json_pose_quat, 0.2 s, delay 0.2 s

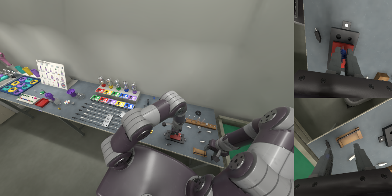R 326 -301 130, 0 1 -100, 18 98 1, 50. L 380 -42 79, 0 0 -100, 99 12 0, 15. Base. Camera 14 29 869, 60 26 -76, 39 -92 0
{"right": {"position": [0.326, -0.301, 0.130], "rotation": [0.002, -0.088, -0.996, -0.005], "gripper": 0.050}, "left": {"position": [0.380, -0.042, 0.079], "rotation": [0.002, -0.663, -0.749, 0.001], "gripper": 0.015}, "base": [0.000, 0.000, 0.000]}

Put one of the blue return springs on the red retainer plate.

{"right": {"rotation": [0.001, -0.088, -0.996, -0.004]}, "left": {"position": [0.380, -0.042, 0.068], "gripper": 0.000}}
